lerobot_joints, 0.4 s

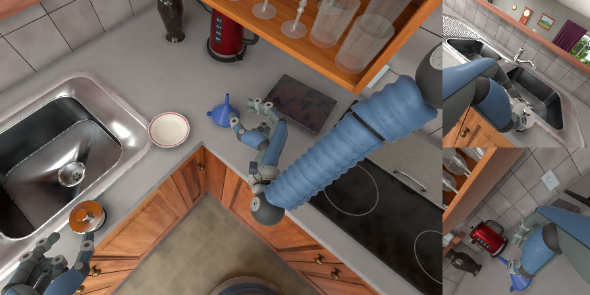R joints 69 37 47 97 3 105 49, 676 -467 120, 96 -13 -26, -13 -99 0, 46, tips 26 39 198, 41 111 200, 11 111 200, -18 65 107. L joints 70 30 51 104 -15 78 18, 696 120 102, 66 -57 -50, -65 -76 0, 34, tips 26 -33 198, 27 -116 200, 11 -70 120, -18 -65 107. Torso joints 557. Camera 431 -120 726, 30 -31 -90, -67 -74 4
{"right_j1.pos": 69.1, "right_j2.pos": 37.3, "right_j3.pos": 46.9, "right_j4.pos": 97.3, "right_j5.pos": 2.5, "right_j6.pos": 104.7, "right_j7.pos": 49.1, "right_grip.pos": 30, "right_thumb_x.pos": 26.2, "right_thumb_y.pos": 39.2, "right_thumb_z.pos": 198.1, "right_index_x.pos": 41.4, "right_index_y.pos": 110.9, "right_index_z.pos": 200.0, "right_middle_x.pos": 10.6, "right_middle_y.pos": 111.0, "right_middle_z.pos": 199.5, "right_ring_x.pos": -18.3, "right_ring_y.pos": 64.6, "right_ring_z.pos": 106.8, "left_j1.pos": 70.5, "left_j2.pos": 29.8, "left_j3.pos": 51.4, "left_j4.pos": 103.7, "left_j5.pos": -15.5, "left_j6.pos": 78.2, "left_j7.pos": 18.2, "left_grip.pos": 22, "left_thumb_x.pos": 26.5, "left_thumb_y.pos": -33.2, "left_thumb_z.pos": 198.3, "left_index_x.pos": 27.1, "left_index_y.pos": -116.1, "left_index_z.pos": 200.0, "left_middle_x.pos": 10.6, "left_middle_y.pos": -69.6, "left_middle_z.pos": 119.6, "left_ring_x.pos": -18.3, "left_ring_y.pos": -64.6, "left_ring_z.pos": 106.7, "t1.pos": 556.7}

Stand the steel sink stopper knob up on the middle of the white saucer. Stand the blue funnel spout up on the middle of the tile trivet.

{"right_j1.pos": 68.9, "right_j2.pos": 36.6, "right_j3.pos": 47.2, "right_j4.pos": 94.9, "right_j5.pos": 2.9, "right_j6.pos": 102.9, "right_j7.pos": 48.8, "right_grip.pos": 26, "right_thumb_x.pos": 26.2, "right_thumb_y.pos": 44.2, "right_thumb_z.pos": 198.1, "right_index_x.pos": 41.4, "right_index_y.pos": 105.9, "right_index_z.pos": 200.0, "right_middle_x.pos": 10.6, "right_middle_y.pos": 106.9, "right_middle_z.pos": 199.5, "right_ring_x.pos": -18.3, "right_ring_y.pos": 64.6, "right_ring_z.pos": 106.9, "left_j1.pos": 70.1, "left_j2.pos": 28.6, "left_j3.pos": 51.7, "left_j4.pos": 101.7, "left_j5.pos": -15.0, "left_j6.pos": 77.3, "left_j7.pos": 18.4, "left_grip.pos": 21, "left_thumb_x.pos": 26.5, "left_thumb_y.pos": -34.2, "left_thumb_z.pos": 198.2, "left_index_x.pos": 27.1, "left_index_y.pos": -115.1, "left_index_z.pos": 199.9, "left_middle_x.pos": 10.5, "left_middle_y.pos": -69.6, "left_middle_z.pos": 119.8, "left_ring_x.pos": -18.3, "left_ring_y.pos": -64.6, "left_ring_z.pos": 106.8, "t1.pos": 556.7}
